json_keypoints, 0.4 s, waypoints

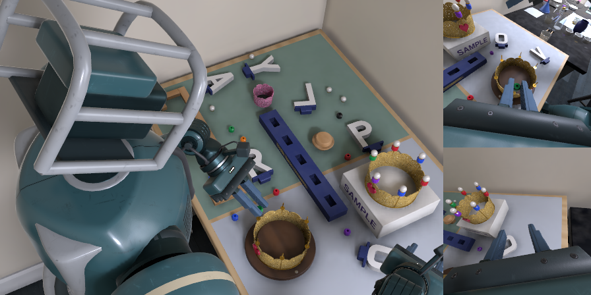R 559 -219 140, 73 35 -59, 43 -90 -1, 47. L 323 35 121, 41 -68 -61, -86 -51 -1, 15. Base. Camera -2 -488 1145, 25 55 -80, 90 -43 -1
{"right": {"points": [471.4, -260.6, 211.3, 544.4, -188.8, 140.4, 572.7, -249.1, 139.8]}, "left": {"points": [274.0, 116.3, 194.8, 308.0, 26.3, 121.1, 337.7, 43.9, 121.3]}, "base": [0.0, 0.0, 0.000]}

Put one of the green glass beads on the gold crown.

{"right": {"points": [471.3, -260.7, 212.1, 543.7, -188.9, 140.7, 572.3, -249.0, 140.3]}, "left": {"points": [274.2, 116.6, 186.8, 314.3, 30.2, 113.2, 331.7, 40.5, 113.3]}, "base": [-0.7, 0.1, 0.000]}
